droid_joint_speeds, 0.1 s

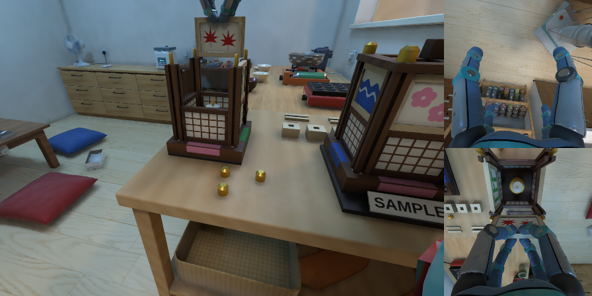R joints 94 72 -75 84 104 -96 42, 513 -368 258, 1 1 -100, 99 -17 1, 10, tips 0 -12 122, 11 0 123, 0 12 122, -12 0 122. L joints 111 102 -81 115 -62 103 -51, 338 407 332, 0 0 -100, 0 -100 0, 126, tips 0 73 123, 73 0 123, 0 -73 123, -73 0 123. Torso joints 393. Base. Head -41 30. Camera 146 -59 229, 66 -57 -50, -65 -76 0

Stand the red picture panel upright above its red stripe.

[-0.05, 0.01, 0.00, 0.06, -0.02, 0.06, 0.03, 1.00, 0.000, 0.000, 0.000, 0.000, 0.000, 0.000, 0.000, 0.000, 0.000, 0.000, 0.000, 0.000, 0.00, 0.00, 0.00, 0.00, 0.00, 0.00, 0.00, 0.00, 0.000, 0.000, 0.000, 0.000, 0.000, 0.000, 0.000, 0.000, 0.000, 0.000, 0.000, 0.000, 0.000, 0.000, 0.000, 0.00, 0.00, 0.00]
